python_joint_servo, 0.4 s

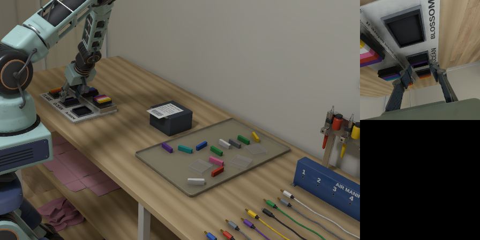R joints -14 58 34 103 29 8 -93, 388 479 812, -4 59 -81, -100 -8 0, 54. Torso joints 368. Base. Camera -224 -1047 1533, 54 71 -45, 81 -58 6
arm.servo_j([-0.249, 1.018, 0.591, 1.791, 0.504, 0.142, -1.627])
arm.gripper.move(0.054)
torso.move(0.368)
base.move(0.000, 0.000, 0.000)

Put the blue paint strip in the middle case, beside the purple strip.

arm.servo_j([-0.250, 1.001, 0.590, 1.797, 0.506, 0.150, -1.619])
arm.gripper.move(0.064)
